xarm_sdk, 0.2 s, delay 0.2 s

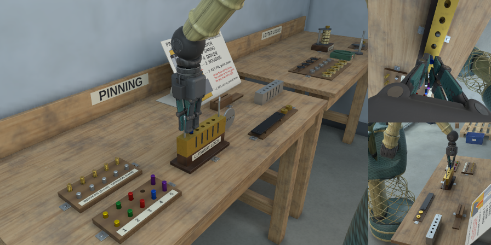R 579 -372 138, -1 0 -100, -94 33 1, 11. Camera 303 390 564, 32 -83 -46, -94 -35 -1
arm.set_servo_cartesian([578.5, -372.0, 138.1, 179.7, -0.1, -109.3])
arm.set_gripper_position(83)

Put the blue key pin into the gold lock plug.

arm.set_servo_cartesian([579.1, -372.5, 127.7, 179.8, -0.1, -109.3])
arm.set_gripper_position(61)
